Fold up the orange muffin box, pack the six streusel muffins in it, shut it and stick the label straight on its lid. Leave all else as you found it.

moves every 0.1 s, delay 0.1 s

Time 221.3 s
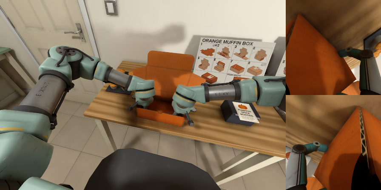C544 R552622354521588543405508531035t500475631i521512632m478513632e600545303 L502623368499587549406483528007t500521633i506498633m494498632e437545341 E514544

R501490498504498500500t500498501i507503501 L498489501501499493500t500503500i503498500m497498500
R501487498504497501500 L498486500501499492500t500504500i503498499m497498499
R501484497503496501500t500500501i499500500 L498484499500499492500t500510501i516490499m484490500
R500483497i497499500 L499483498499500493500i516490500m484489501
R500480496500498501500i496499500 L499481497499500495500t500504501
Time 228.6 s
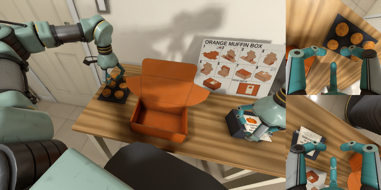C545 R593592303501600501402500522040t500472632i524514633m476514632e632525243 L460591373500600500427500568043t500530634i525486634m475485634e402531334 E528545

Lt500541512i538478512m462478512
Lt500536504i534480504m466481504
Lt500524499i521488499m479488499
Lt500512498
hold
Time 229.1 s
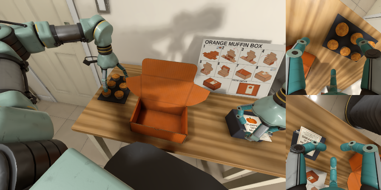C545 R593592303501600501402500522040t500472632i524514633m476514632e632525243 L460591373500600500427500568142t500578647i569460647m431460647e402531334 E528545

hold
Lt500501500
Rt500499502i501501502m498501502
Rt500489509i510506509m489506509
Rt500471515i527515515m473516515
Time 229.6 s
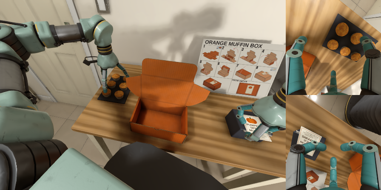C545 R593592303501600501402500522042t500471634i525515634m475515634e632525243 L460591373500600500427500568142t500582647i571459647m429459647e402531334 E528545

Rt500459513i536520513m465520513
Rt500462505i532518505m468518505
Rt500475499i523513499m478513499
Rt500487497m488507498
hold
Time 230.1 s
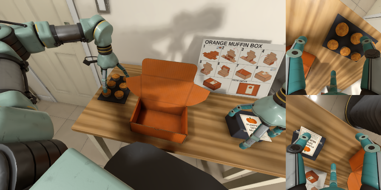C545 R593592303501600501402500522140t500422648i568539648m433539647e632525243 L460591373500600500427500568142t500582647i571459647m429459647e402531334 E528545

hold
Rt500499500
Rt500508501i495497500m505497500 L501501499t500494500i495503500m505503500
Rt500514500i490494500m510494500 L504508499500502500500t500488500i490506500m510506500
Rt500512500m510494500 L507517500500505500500t500489500i490505500m510505500
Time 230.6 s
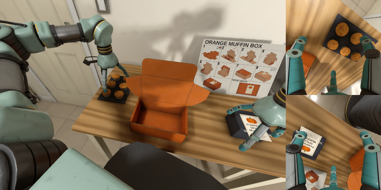C545 R593592303501600501402500522139t500423647i568539647m433539647e632525243 L461592374500600500427500568141t500579647i568461647m432461647e402531334 E528545

Rt500508499i491495499m509495499 L511526501500507500500t500491499i491505499m509505499
Rt500505500i491495500m510494500 L512530501500508500500t500494499i491505499m509505499
Rt500504500i491495500m510494500 L512530501500508500500t500495500i491506500m509506500
Rt500505500i490494500m511494500 L510524500500506500500t500494500i490506500m510506500
Rt500506500i491495500m510494500 L506515500t500493500i489506500m511506500
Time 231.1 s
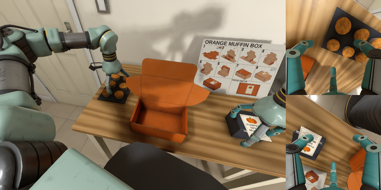C545 R593592303501600501402500522109t500435647i554531647m447531647e632525243 L464601374500600500432500574110t500566646i554469646m446469646e405534336 E528545

Rt500507500i490495500m504498500 L503507499t500492500i490506500m510506500
Rt500508500i496498500m504497500 Lt500492500i490506500m510506500
Rt500509500i496498500m503498500 Lt500491500i496503500m504503500
Rt500509500 Lt500491500i496502500m504502500
Rt500499500i494496500m505497500 Lt500491500
